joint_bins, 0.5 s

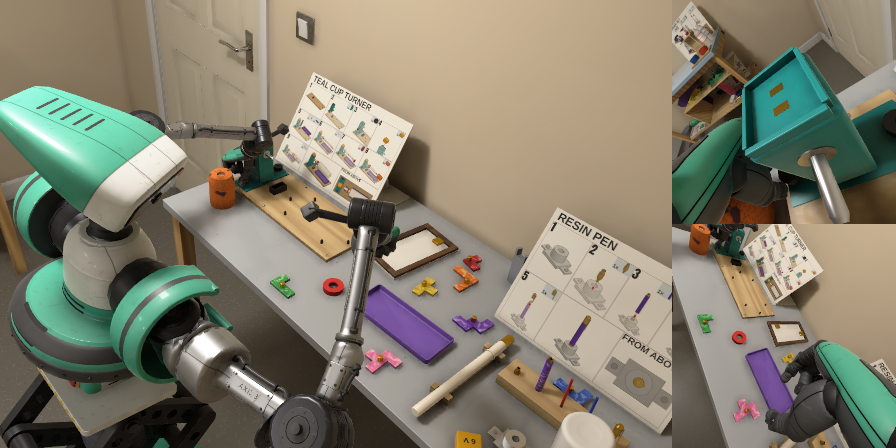R joints 110 89 -64 119 110 -85 1, 395 -299 308, 0 -1 -100, 82 58 0, 23, tips 15 21 124, 15 73 125, 6 43 74, -10 41 66, -21 39 60. L joints 103 35 -116 53 75 -90 115, 624 413 35, -2 -2 -100, 11 -99 2, 6, tips -1 -31 124, 32 -60 125, 6 -44 69, -10 -42 62, -21 -40 56. Torso joints 224. Base. Camera -266 -870 1068, 57 56 -61, 73 -68 6

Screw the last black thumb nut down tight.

128 128 128 128 128 128 128 60 128 128 128 128 128 128 128 128 128 128 128 128 128 128 128 128 128 128 128 128 128 128 30 143 128 127 115 128 127 128 128 128 128 128 128 128 128 128 128 128 128 128
